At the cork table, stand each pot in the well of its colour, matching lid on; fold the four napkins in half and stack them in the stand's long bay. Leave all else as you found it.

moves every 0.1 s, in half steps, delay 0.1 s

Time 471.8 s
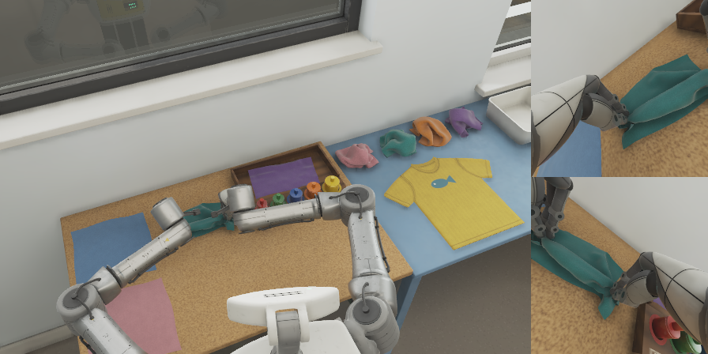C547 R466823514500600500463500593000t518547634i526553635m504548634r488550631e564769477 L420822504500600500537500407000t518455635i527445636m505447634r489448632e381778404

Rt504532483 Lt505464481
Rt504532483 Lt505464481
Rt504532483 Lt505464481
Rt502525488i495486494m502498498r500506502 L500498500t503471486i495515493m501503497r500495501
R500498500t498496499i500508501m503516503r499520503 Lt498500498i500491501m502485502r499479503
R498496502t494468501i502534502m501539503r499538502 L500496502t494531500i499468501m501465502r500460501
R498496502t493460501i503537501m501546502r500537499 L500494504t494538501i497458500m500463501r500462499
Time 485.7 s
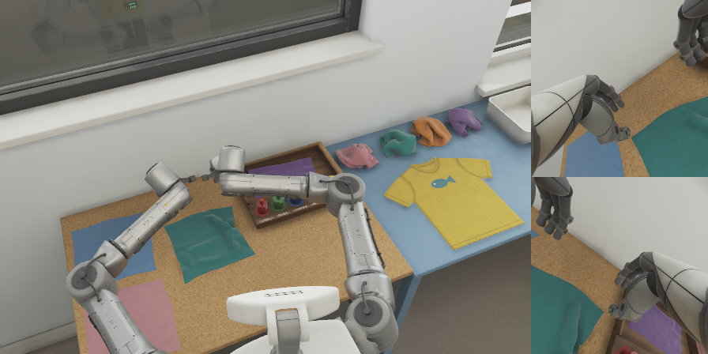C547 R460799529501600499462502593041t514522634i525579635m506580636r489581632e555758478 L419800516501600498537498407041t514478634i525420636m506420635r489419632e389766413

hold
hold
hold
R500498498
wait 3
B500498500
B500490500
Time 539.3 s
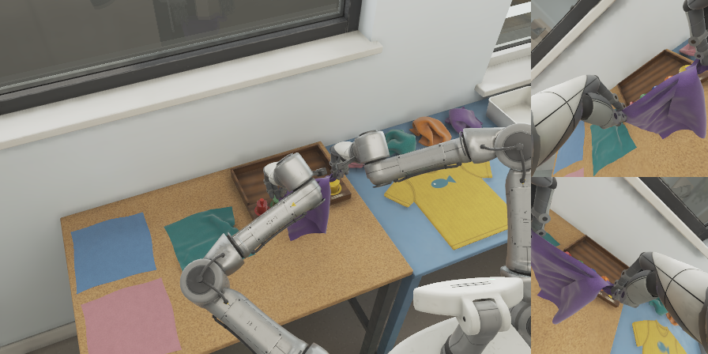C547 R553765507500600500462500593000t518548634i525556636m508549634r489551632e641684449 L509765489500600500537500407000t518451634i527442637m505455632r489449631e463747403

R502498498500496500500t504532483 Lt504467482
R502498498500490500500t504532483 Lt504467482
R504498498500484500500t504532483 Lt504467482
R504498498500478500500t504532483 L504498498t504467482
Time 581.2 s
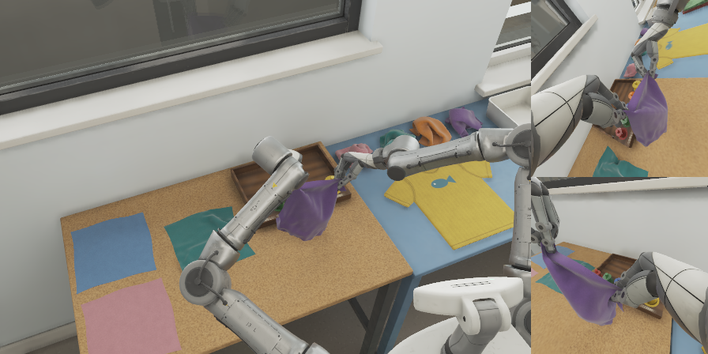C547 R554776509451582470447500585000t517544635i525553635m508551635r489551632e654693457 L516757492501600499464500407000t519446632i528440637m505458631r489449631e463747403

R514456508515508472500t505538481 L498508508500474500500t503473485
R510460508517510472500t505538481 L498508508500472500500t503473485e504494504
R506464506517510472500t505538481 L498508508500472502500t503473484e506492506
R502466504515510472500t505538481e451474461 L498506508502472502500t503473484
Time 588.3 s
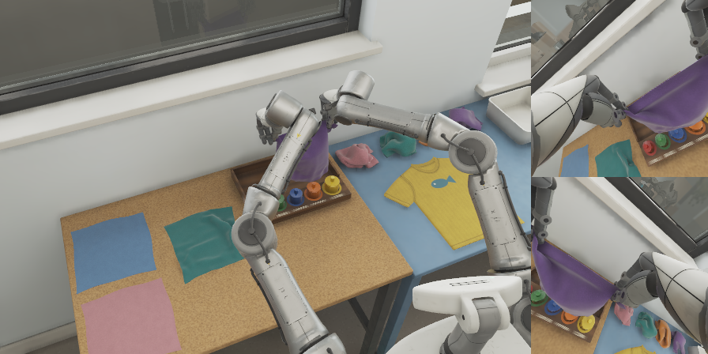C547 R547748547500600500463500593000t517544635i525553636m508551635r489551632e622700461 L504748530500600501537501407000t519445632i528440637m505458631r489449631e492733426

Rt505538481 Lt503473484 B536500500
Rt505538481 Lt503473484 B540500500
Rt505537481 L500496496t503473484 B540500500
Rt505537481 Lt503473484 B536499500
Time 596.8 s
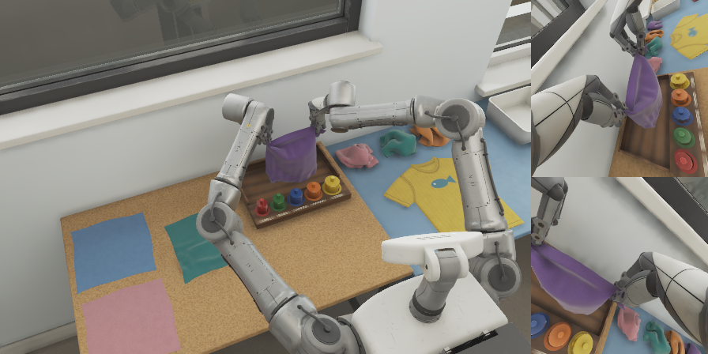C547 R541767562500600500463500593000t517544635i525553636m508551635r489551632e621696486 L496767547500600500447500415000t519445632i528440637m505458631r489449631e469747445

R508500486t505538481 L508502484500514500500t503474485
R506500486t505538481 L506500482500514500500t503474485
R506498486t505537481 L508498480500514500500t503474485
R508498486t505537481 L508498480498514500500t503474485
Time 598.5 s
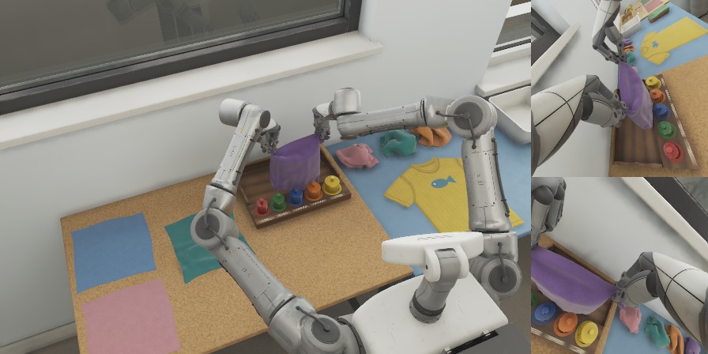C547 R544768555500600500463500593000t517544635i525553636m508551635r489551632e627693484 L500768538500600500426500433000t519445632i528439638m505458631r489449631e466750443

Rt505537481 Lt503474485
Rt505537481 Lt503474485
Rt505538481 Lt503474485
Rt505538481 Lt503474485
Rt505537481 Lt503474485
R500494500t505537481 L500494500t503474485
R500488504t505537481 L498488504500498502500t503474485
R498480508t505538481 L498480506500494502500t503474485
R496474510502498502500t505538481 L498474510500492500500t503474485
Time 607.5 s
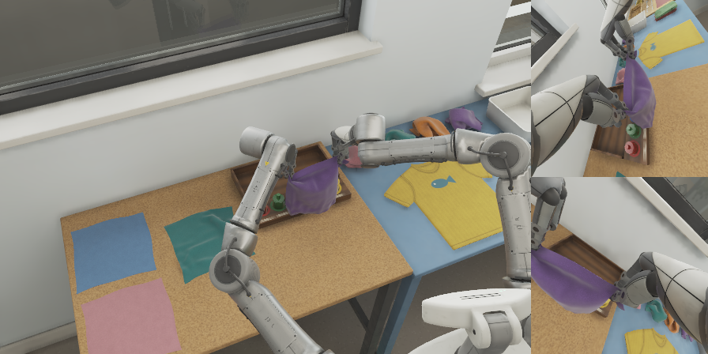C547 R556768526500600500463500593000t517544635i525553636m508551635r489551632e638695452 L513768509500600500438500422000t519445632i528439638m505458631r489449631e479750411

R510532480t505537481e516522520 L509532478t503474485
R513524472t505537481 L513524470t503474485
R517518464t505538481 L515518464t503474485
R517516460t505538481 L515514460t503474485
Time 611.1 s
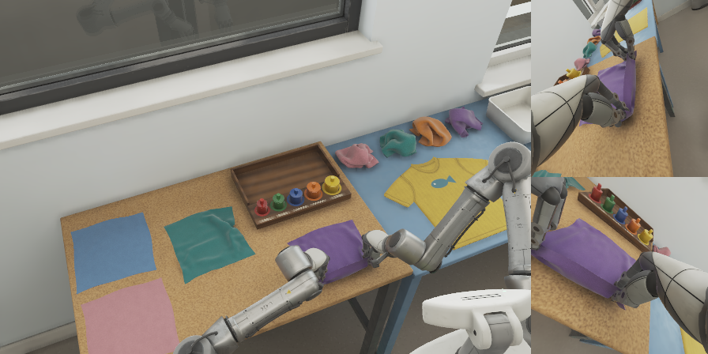C547 R578823469500600500463500593000t517544635i525553636m508551635r489551632e656718467 L535823452500600500438500422000t519445632i528439638m505458631r489449631e456790373

R502502496t505537481 L502502496t503474485
Rt505538481 Lt503474485
Rt505538481 Lt503474485
Rt505538481 Lt503474485
R502498498t505537481 Lt503474485
R502498496t505537481 L502498496t503474485
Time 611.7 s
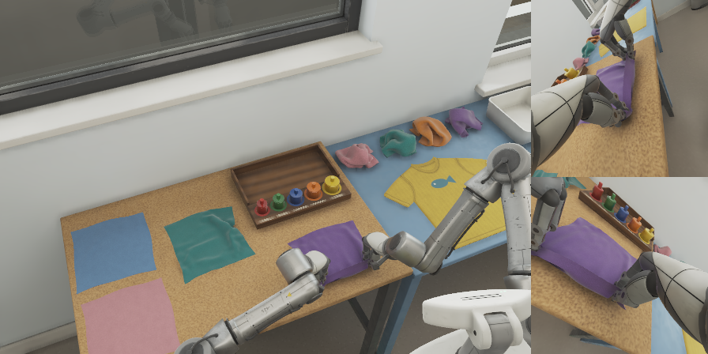C547 R579824468500600500463500593000t517544635i525553636m508551635r489551632e655719467 L536824451500600500438500422000t519445632i528439638m505458631r489449631e456790373

R504498494t505538481 L504498494t503474485
R506498490t505538481 L504498490t503474485
R506498488t505538481 L506498488t503474485
R508498486t505537481 L506496486t503474485
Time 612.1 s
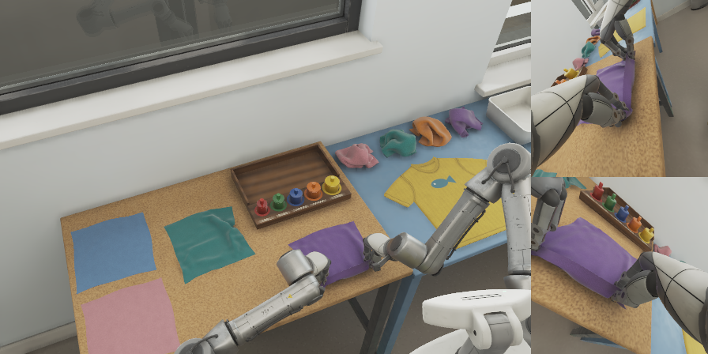C547 R579824467500600500463500593000t517544635i525553636m508551635r489551632e656719467 L536824450500600500438500422000t519445632i528439638m505458631r489449631e456791372

R508498484t505537481 L508496482t503474485
R508496482t505538481 L508496482t503474485
R508496482t505538481e488486494 L506498484t503474485
R506498486t505538481e472464487 L506498486t503474485
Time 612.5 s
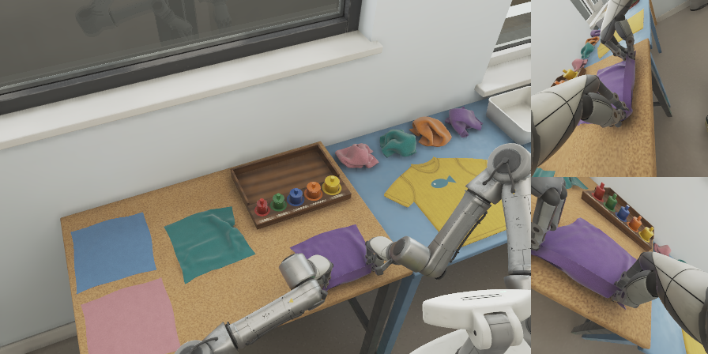C547 R581824463500600500463500593000t517544635i525553636m508551635r489551632e656720467 L538823446500600500438500422000t519445632i528439638m505458631r489449631e456791371

R506498488t505537481e461452479 L506498488t503474485
R504498492t505537481e461456479 L504498490t503474485
R504498496t505538481e472468485 Lt503474485
Rt505538481e486484492 Lt503474485
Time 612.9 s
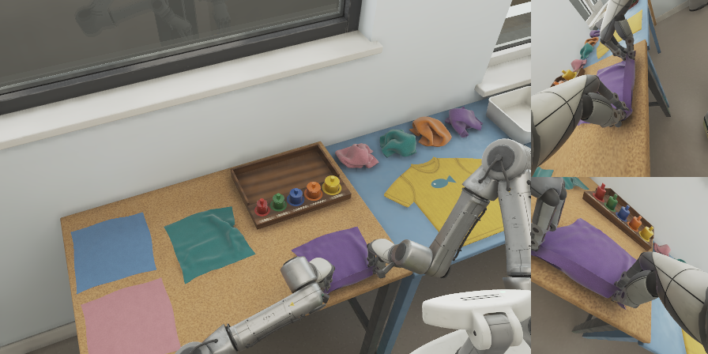C547 R581823462500600500463500593000t517544635i525553636m508551635r489551632e649711464 L538823444500600500438500422000t519445632i528439638m505458631r489449631e455791370

R502498498t505538481 Lt503474485
R502498498t505537481 Lt503474485
Rt505537481 Lt503474485
Rt505538481 Lt503474485
Rt504535483i494481491m498492495r500502500 Lt502477487i492526489m500499500r500498501
Rt501514493i499500499m499506499r500513502 L502496498500498500500t499497497i497506498m501484505r500486502
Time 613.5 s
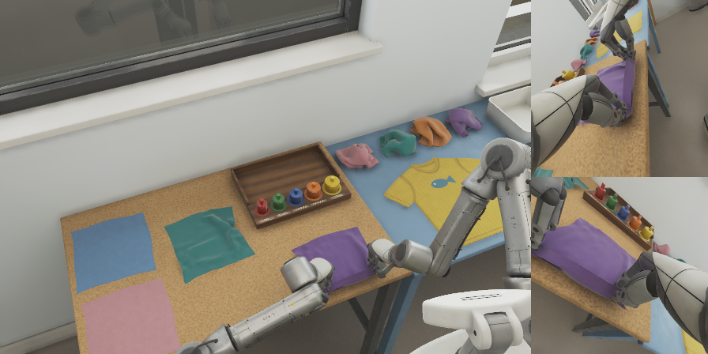C547 R581823461500600500463500593000t517544635i526553636m508551635r489551632e647709463 L538823444500600500438500422000t519445632i528439638m505458631r489449631e455791370

Rt496484499i501524502m501527502r500532502 L502494498t495526502i498488499m501466505r500474502
R502496498t495469500i499534500m499535502r500532500e494492496 L502492498t493539503i498474498m501460506r500468500
R502494498t494464500i499527499m498526500e490486492 L500490498t493540502i498475498m500471502
R500492498t497480499i498515498m498514498r500510498e490484490 L500488498500498500500t496522499i498483498m500484499r500487498
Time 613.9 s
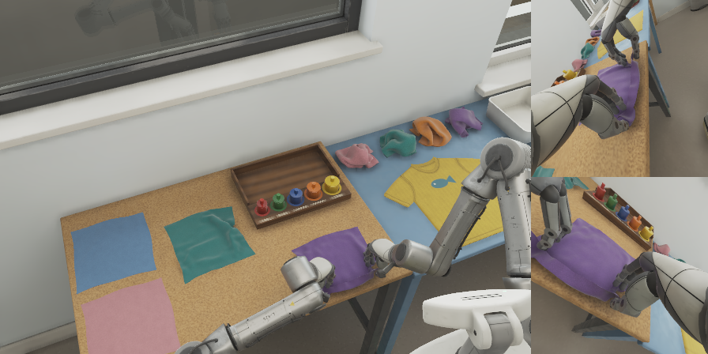C547 R582823461500600500463500593040t514524635i526580637m508581637r489583633e647708462 L539822444500600500439500421036t514474635i526421637m506421637r489419633e455791370

R502492498t499494499i499505499e490484490 L502486498t499508499
R502492500r500502499e488482488 L502484498500496500500t500501500i500499500m500497499
R502492498e488482486 L502482498500494500500
R502490498e488480484 L502480498500494500500
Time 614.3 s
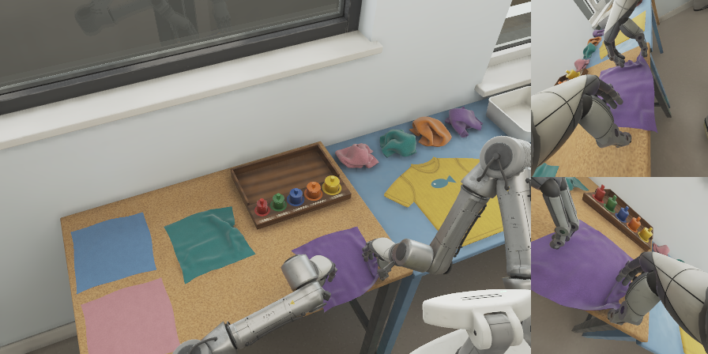C547 R581822461500600500463500593060t512512634i525589635m506589635r489589631e645704460 L538819444500600500441500420060t512488634i525411635m506411635r489411631e455789371

R502488498e486478484 L502478500500494500500
R500488500e484476482 L500476500500494502500
R500488500e486476482 L500478500500494502500
R502486498e486476480 L502480500500494500500
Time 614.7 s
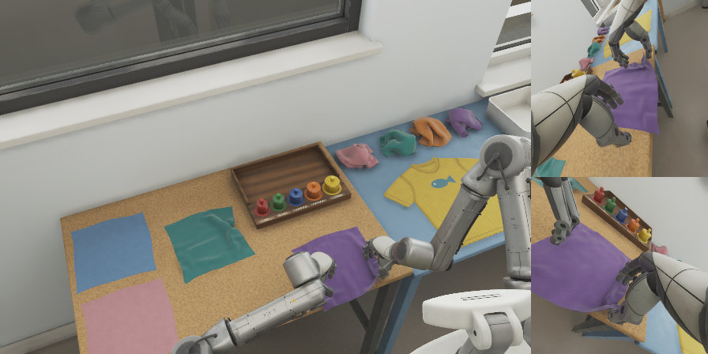C547 R581820461500600500463500593060t512513634i525589635m506589635r489589631e642699456 L538815444500600500444500417059t512487634i525412635m506411635r489411631e455787373

R502486498e488478482 L502482502500492500500
R500486498 L500486502500490500500
R500488500 L500488504500490500500
R500488500 L500490504500490500500
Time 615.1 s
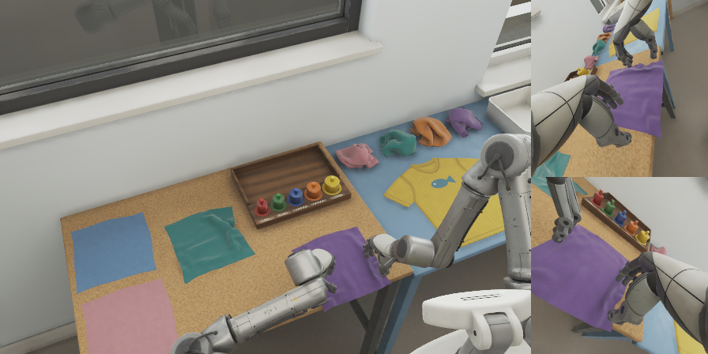C547 R581817461500600500463500593060t512513634i525589635m506589635r489589631e640695453 L538812445500600500450500413059t512487634i525412635m506411635r489411631e455785374

R502488502 L500492504500492500500
R502486502 L500492504500492500500
R500486502 L500492504500490500500
R500488500 L500492504500490502500
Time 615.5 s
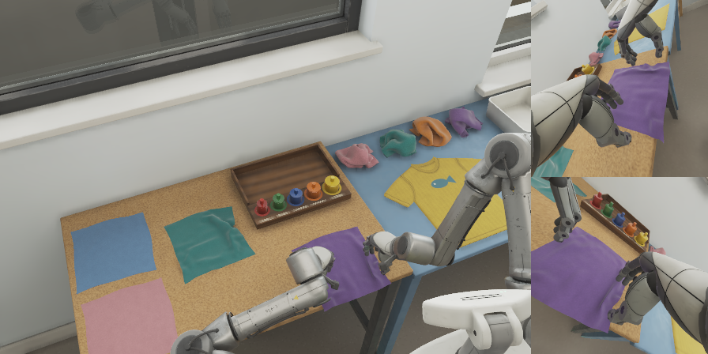C547 R581814462500600500463500593060t512513634i525589635m506589635r489589631e641693451 L538810446500600500456500410059t512487634i525412635m506411635r489411631e456785375

R500488500 L500492504500490502500
R502488502 L500490504502490500500
R502488502 L500490504502492500500
R500488504e508496498 L500492504500492500500
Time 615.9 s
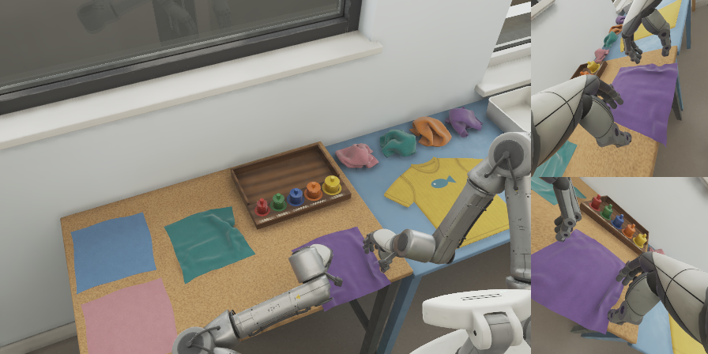C547 R581812463500600500463500593060t512513634i525589635m506589635r489589631e642691449 L537809447500600500463500407059t512487634i525412635m506411635r489411631e456784377

R498488504e512500502 L500492504500490500500
R500488504e514504504 L500492504500490500500
R500490504e514504506 L500492504500492500500
R498490506e514506506 L498492504500490502500
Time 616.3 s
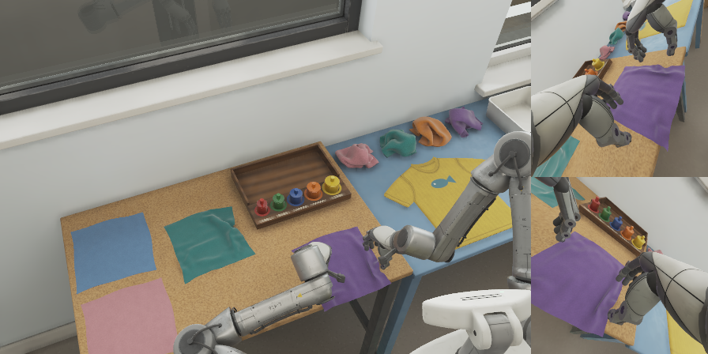C547 R581810464500600500463500593060t512513634i525589635m506589635r489589631e645690449 L537807448500600500469500405059t512487634i525412635m506411635r489411631e457784379

R498490506e514506506 L498492504500490502500
R500488506e514506506 L500492504500492500500
R500488506500500500500e514506508 L500492502500492500500
R498490506e512508508 L500492502500490500500
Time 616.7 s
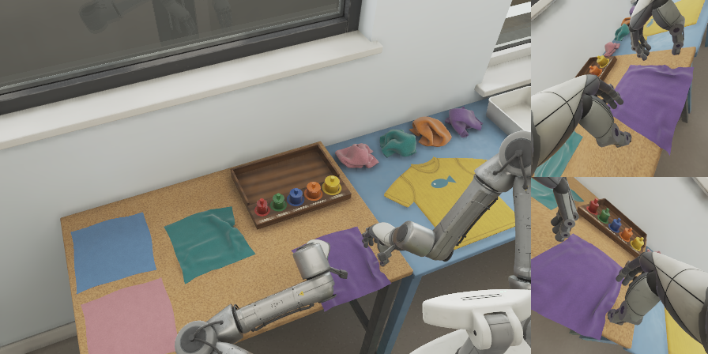C547 R580808465500600500463500593060t512513634i525589635m506589635r489589631e648691450 L536806450500600500476500403059t512487634i525412635m506411635r489411631e458783381

R498490506e512508506 L500492504500490500500
R498490506e512508506 L500492504500490500500
R498490506e512508506 L500490504500490502500
R498488506e512508506 L500490504500490502500
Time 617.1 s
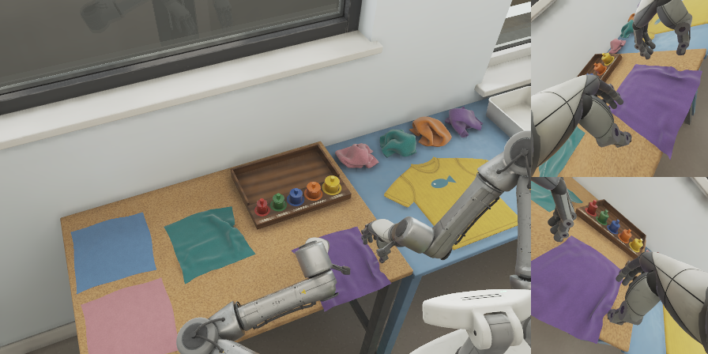C547 R579806467500600500463500593060t512513634i525589635m506589635r489589631e651692451 L536804451500600500483500401059t512487634i525412635m506411635r489411631e459783382

R500490506e512508506 L500492504500492500500
R500490504e512508506 L498492504500492500500
R498490504e512510508 L498492504502490500500
R498488506e510510508 L500492504502490500500
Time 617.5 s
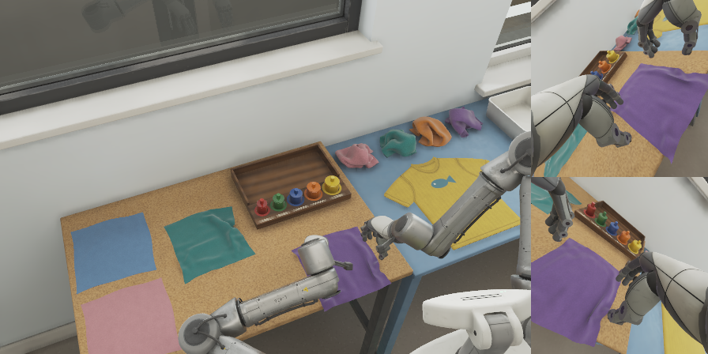C547 R579804468500600500463500593060t512513634i525589635m506589635r489589631e654693451 L536803452500600500490500400059t512487634i525412635m506411635r489411631e460782385

R498490506e510510508 L500492502500492500500
R498490506e510510508 L500492504500492500500
R498490508e510512508 L500492504500490502500
R498492508e510512508 L498492504500490502500
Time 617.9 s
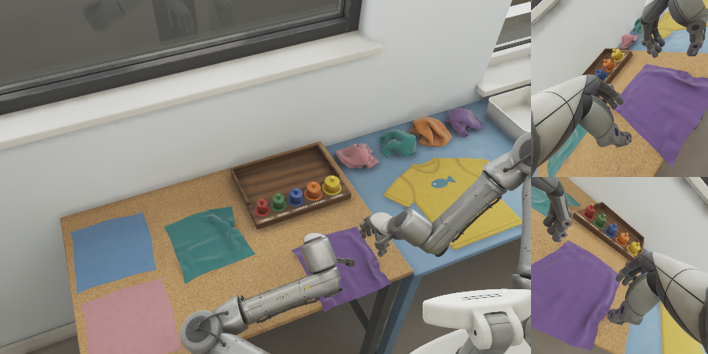C547 R578802470500600500463500593060t512513634i525589635m506589635r489589631e657695452 L535802453500600500497500400059t512487634i525412635m506411635r489411631e461781386

R498492506e508512508 L498492506500490500500
R498492506e508512508 L498492506500490500500
R498492508e506510506 L500492506500492500500
R498494508e502506504 L500494508500492500500
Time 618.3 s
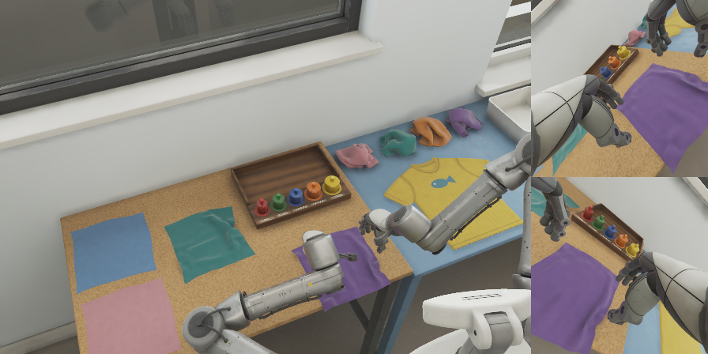C547 R578801472500600500463500593060t512513634i525589635m506589635r489589631e659697454 L535800455500600500505500400059t512487634i525412635m506411635r489411631e462780389

R498492508e500504502 L500494510500490500500
R496492508e502508506 L498494510500490500500
R496494508e504514510 L498494508500490500500
R498496510e506516510 L498494510502490500500
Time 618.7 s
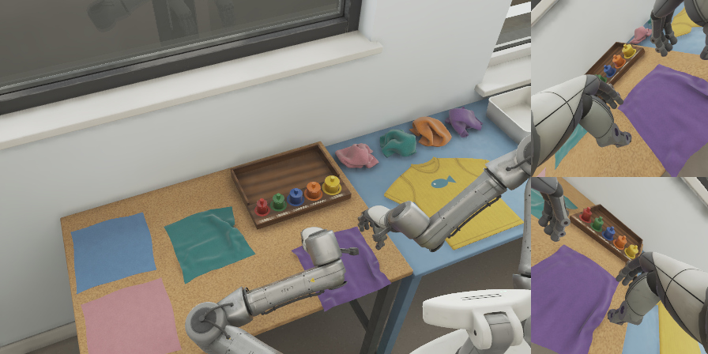C547 R577799474500600500463500593060t512513634i525589635m506589635r489589631e661698454 L534799457500600499512499401059t512487634i525412635m506411635r489411631e463779391

R498494510e504514508 L500494510502492502500
R498494508e502508506 L500496510500492502500
R498494508 L498496510500490500500
R496496508 L498496510500490500500
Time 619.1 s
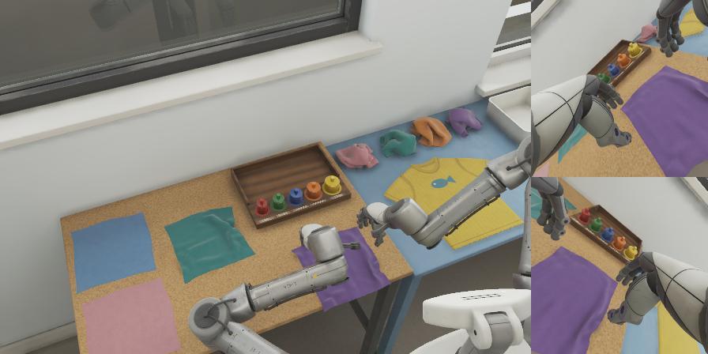C547 R576799477500600500463500593060t512513634i525589635m506589635r489589631e662700455 L534799460500600500519500402059t512487634i525412635m506411635r489411631e465779394

R496494508 L498494508500490500500e504488510
R496494510 L498494510500490500500e500478508
R496494510 L498494510500490500500e502480508
R498494508 L498494508500492500500e504480508
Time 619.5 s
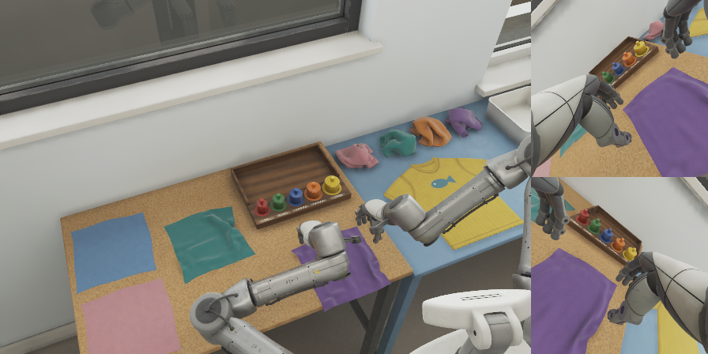C547 R575798479500600500463500593060t512513634i525589635m506589635r489589631e662700455 L534798462500600500526500403059t512487634i525412635m506411635r489411631e466776396

R498496508 L498494508502492500500e502480506
R498496508 L498496508502492500500
R498496506 L498496508500492500500
R498496506 L500496506500494500500e502486506
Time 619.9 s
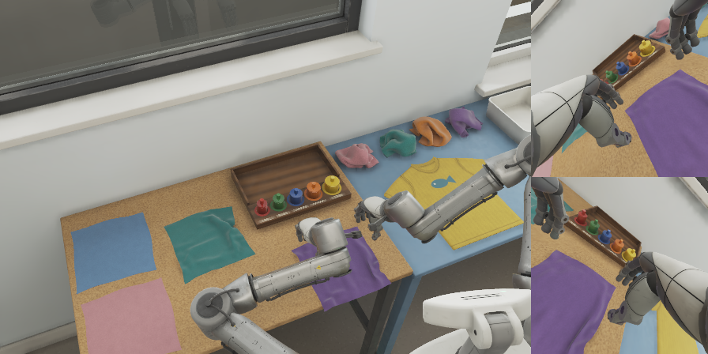C547 R575797481500600500463500593060t512513634i525589635m506589635r489589631e661699455 L533797465500600500533500406059t512487634i525412635m506411635r489411631e467772398

R498496504 L500496506500496500500e500478504
R498496502 L500496504500496500500e498478502
R498496502 L500494502500496500500e502484504
R500498502 L500496502500496500500e500492502
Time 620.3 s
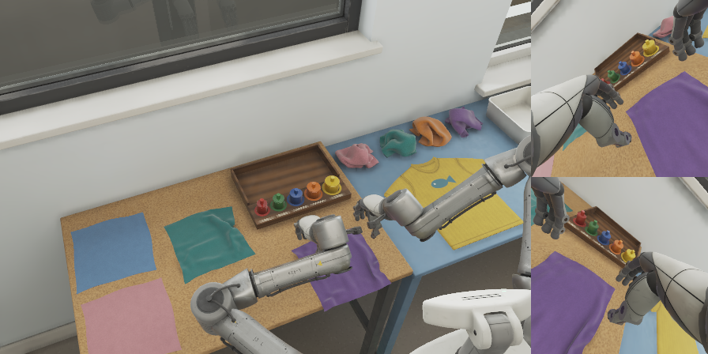C547 R574797483500600500463500593060t512513634i525589635m506589635r489589631e661699455 L533797466500600500535500407059t512487634i525412635m506411635r489411631e467768398

R500498502
L500498500500498500500
R500496500
hold
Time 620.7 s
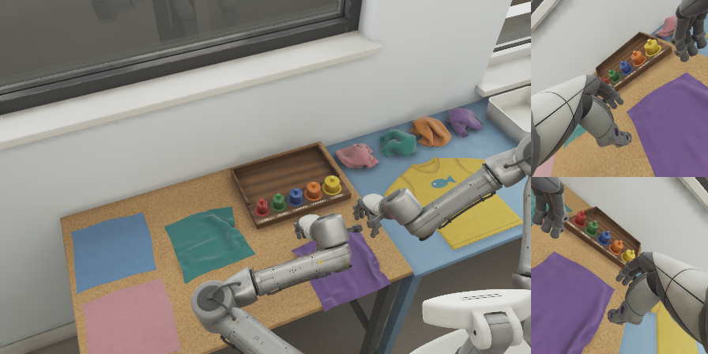C547 R574797483500600500463500593060t512513634i525589635m506589635r489589631e661700455 L533796467500600500537499407059t512487634i525412635m506411635r489411631e467767399

hold
R502502496t500499500i500501500m500501500r500501500 L502504498i500499500m500499500
R504508494t499496500i500504500m500504500r500504500 L502510496t499504500i500496500m500496500r500496500
R504518492t499493500i500508500m500507500r500508500 L504518492t499507500i500492500m500492500r500492500
R506526488 L508524488t499507500
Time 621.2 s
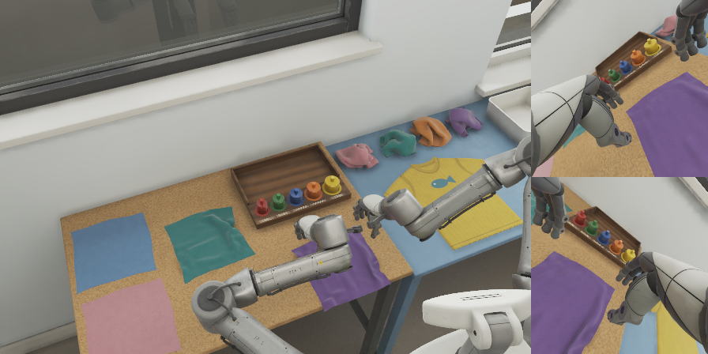C547 R574798483500600500463500593062t512511634i525590635m506590635r489591631e661700456 L533798466500600500537499407061t512488634i525410636m506410635r489410631e467768399

R508532484 L510532486
R512538482 L510540484502500502500
R512544482e492530520 L512544482
R512548482e491534522 L512546482
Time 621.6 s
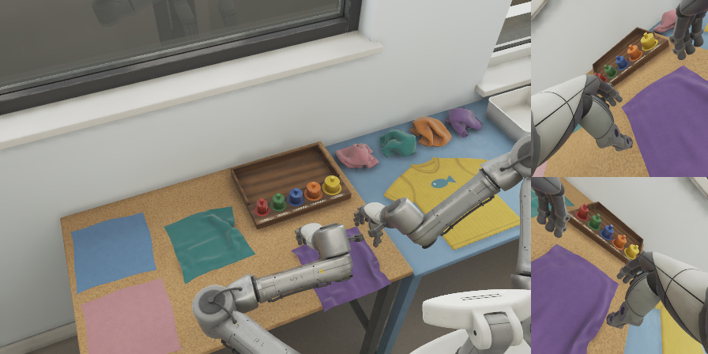C547 R576806480500600500463500593074t511506634i525597635m506596635r489597631e661706460 L535806463499600501537501407075t511495634i525404636m506403635r489403631e467774398

R510548482e491536522 L510548482
R510548486e491538522 L510550484
R508548490 L508548490
R506546492 L506546494
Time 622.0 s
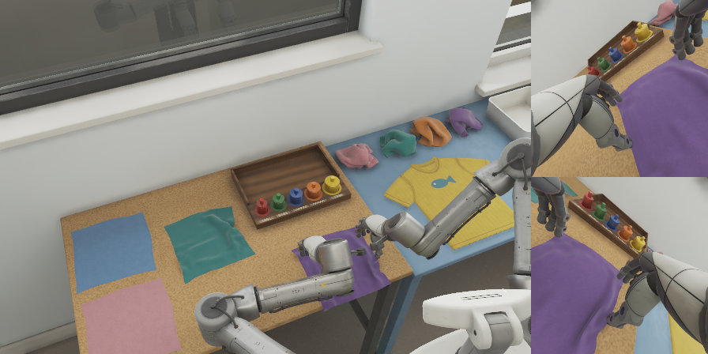C547 R578815477500600500463500593074t511506634i525597635m506596635r489597631e659712463 L537815460499600501537501407075t511495634i525404636m506403635r489403631e468780397

R504538494 L502540496
R502530498 L502530496
R500520498 L502520496
R502514498 L502514498
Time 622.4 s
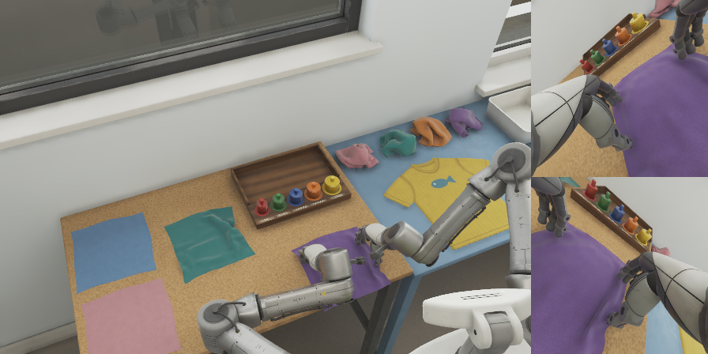C547 R579824476500600500463500593074t511506634i525597635m506596635r489597631e658720467 L537824460499600500537501407075t511495634i525404636m506403635r489403631e468786395

L500506498
hold
L500498498
hold
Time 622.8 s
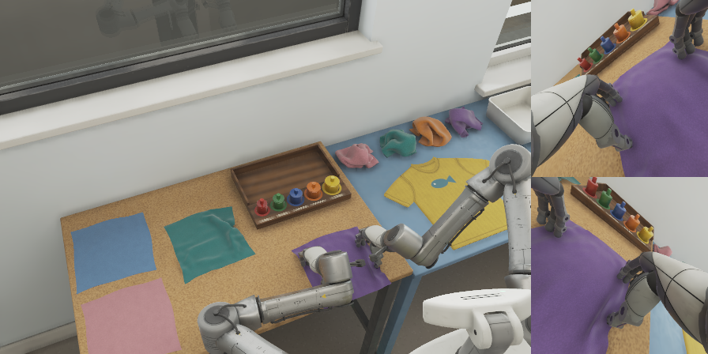C547 R579826476500600500463500593074t511506634i525597635m506596635r489597631e658721468 L537826460499600500537501407075t511495634i525404636m506403635r489403631e468787394

R500500498
L500502498
R500502498 L500504498
R500504498 L500506498
R500504498 L502506498
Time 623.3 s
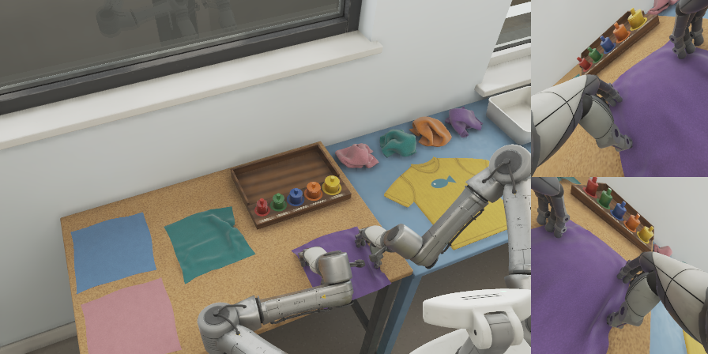C547 R579826476500600500463500593074t511506634i525597635m506596635r489597631e658722468 L537827460500600500537501407075t511495634i525404636m506403635r489403631e468787394

R500504498 L502508498
hold
Rm500501501
R500502498
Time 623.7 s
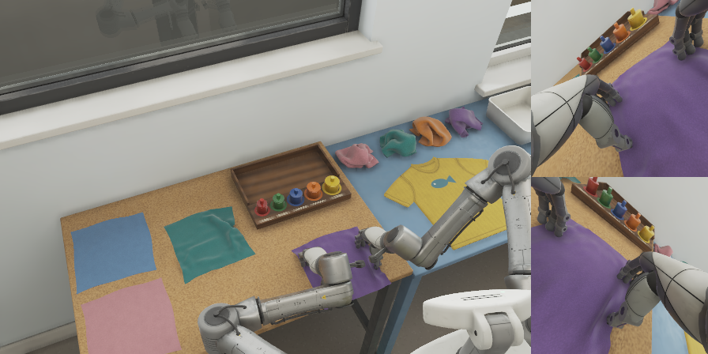C547 R579827476500600500463500593074t511506634i525597635m506596635r489597631e657723469 L537827460499600501537501407075t511495634i525404635m506403635r489403631e469788394

L500506498m501500501
R502504500m501501501
Li500499500
Lm501499501
R500504498
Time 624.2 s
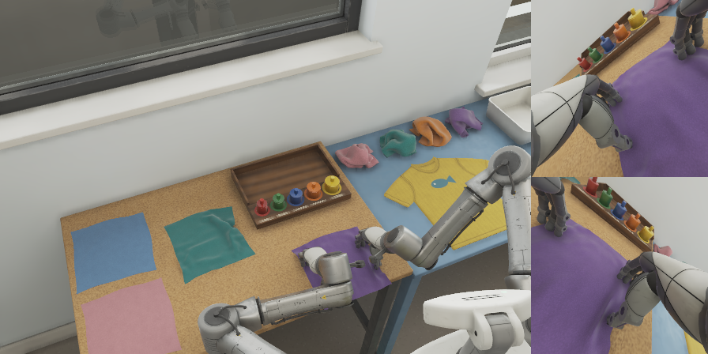C547 R579827476500600501463499593075t511505634i525597635m506596635r489597631e658723469 L537827460499600501538501407075t511495634i525403636m507404635r489403631e469788394

Rm500502501
Rt500503500i500498500m500499500r500498500 Lt500499500i500501500m500501501r500502500
Rt501506500i500494500m500495500r500495500 Lt501496500i500505500m500505500r500505500
Rt501506500r500495500
Rt501506500i500494500r500495500 Lt501495500i500505500r500505500
Rt501506500i500495500m500495500r500495500 Li500505500m500505500r500505500
Ri500495500r500495500 Lr500505500
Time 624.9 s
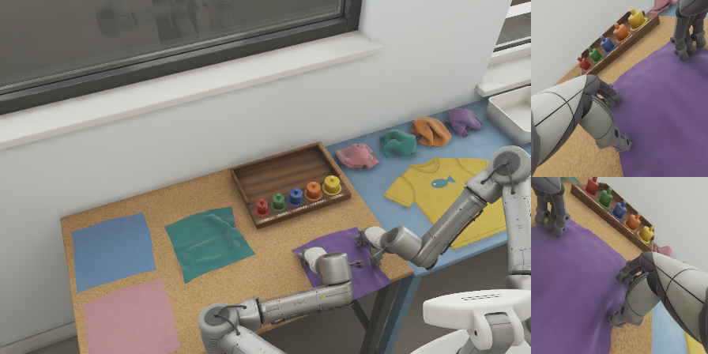C547 R579827476500600501463499593068t512509633i525592635m506595635r489592631e657723469 L537827460499600501538501407073t511495634i525407635m506405635r489408631e469788394

Rt501506500i500495500r500495500 Lt501494500i500505500m500505500r500505500
Ri500495500m500495500r500495500 Li500505500m500505500r500505500
Rt501505500i500495500r500495500 Lt501494500r500505500
Rt501505500i500495500m500495500r500495500 Lt501494500i500505500m500505500r500505500
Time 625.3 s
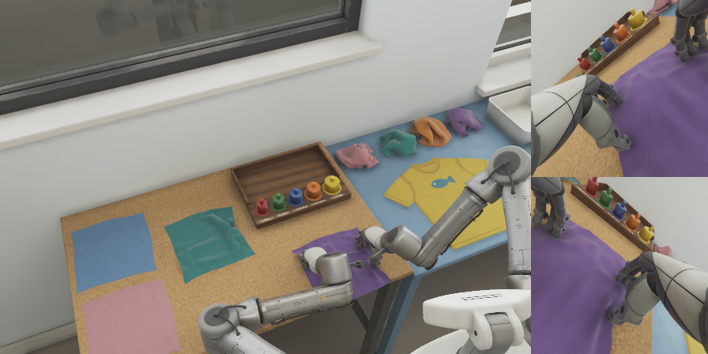C547 R579827476500600501463499593060t513513633i525588635m506591635r489585631e658723469 L537827460499600501537501407068t512493634i525409635m506408635r489415631e469788394

Rm500495500r500495500 Lt501494500r500505500
Rt501504500i500495500r500495500 Lt501494500i500505500m500505500r500505500
Rt501505500i500495500m500495500r500495500 Lt501494500m500505500r500505500
Rr500495500 Lt501494500i500505500r500505500
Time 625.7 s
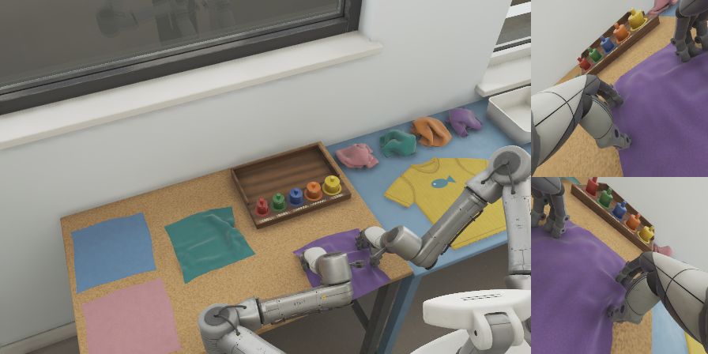C547 R579827476500600500463499593055t513516633i525587635m506588635r489579631e658723469 L537827460499600501537501407064t512491634i525410635m506410635r489421631e468788394

Rt501504501i500495500m500495501r500495500 Lt501494500m500505500r500505500
Rt501504501m500496501r500495500 Lt501494500i500505500r500505500
Ri500495500m500495500r500495500 Lt501494500m500505500r500505500
Rt501505500i500495500m500498500r500495500 Li499505500m500505500r500505500
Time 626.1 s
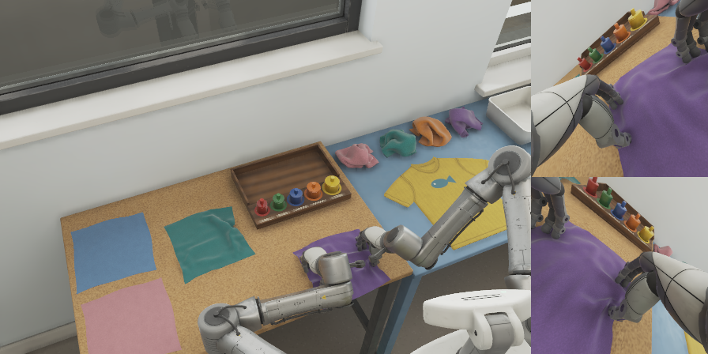C547 R579827476500600500463500593049t513518634i525583635m506585636r489573631e658723469 L537827460499600501537501407059t512488634i525412636m506414635r489427631e468788394

Rt501506500i500495500m500499500r500495500 Lt501494500r500505500
Rt501506500i500495500r500495500 Lt501494500i500505500m500505500r500505500
Rt501507500i500495500r500495500 Lt501494500i500505500m500505500r500505500
Rt500503500i500494500r500495500 Lm500505500r500505500
